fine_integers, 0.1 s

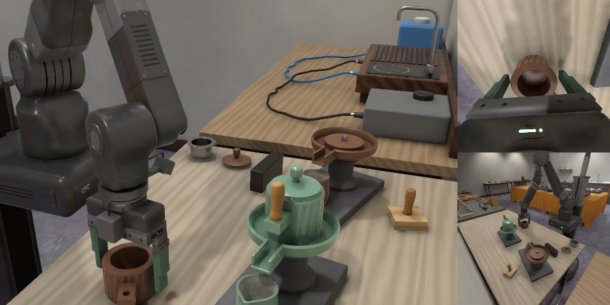R 389 -269 835, 0 0 -100, 99 -17 0, 104. Base. Camera 740 -809 1310, -31 86 -40, 94 34 1
38902,-26896,83519,24018,20229,-10,10424,0,0,0

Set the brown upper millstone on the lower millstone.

38939,-26876,83537,24020,20229,-7,6424,-14,-15,0
